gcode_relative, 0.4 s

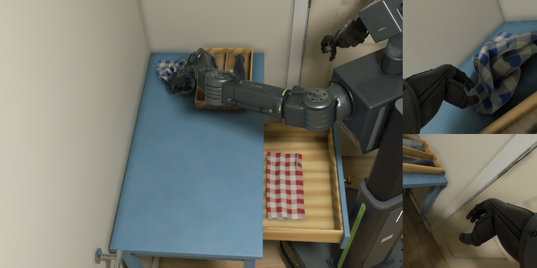R 429 -99 922, 0 0 -100, 99 -12 0, 34, tips 13 16 104, 18 62 105, 4 63 105, -10 63 102, -23 65 92. L 645 420 803, 2 3 -100, -54 -84 -4, 18, tips 13 -24 105, 17 -55 105, 3 -55 105, -11 -55 102, -23 -57 92. Base. Camera -579 772 2154, 58 -19 -79, -41 -91 -8

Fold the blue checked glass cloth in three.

T1 G91 G1 X0.0 Y0.0 Z0.0 A0.0 B0.0 C0.0 S33.4
T2 G91 G1 X0.1 Y0.2 Z-6.3 A0.0 B0.0 C0.0 S24.1
